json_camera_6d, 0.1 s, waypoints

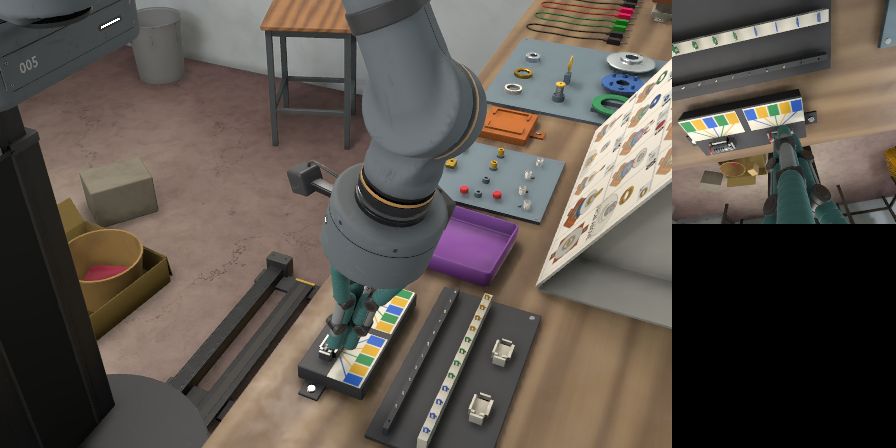R 8 114 743, -20 68 71, 7 73 -68, 2. Camera 1391, -1 -80 -60
{"arm": {"position": [0.008, 0.114, 0.743], "rotation": [0.978, 0.086, 0.189, 0.068, 0.727, -0.683], "gripper": 0.002}}

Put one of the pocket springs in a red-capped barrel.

{"arm": {"position": [0.005, 0.118, 0.751], "rotation": [0.977, 0.090, 0.194, 0.067, 0.735, -0.675], "gripper": 0.000}}
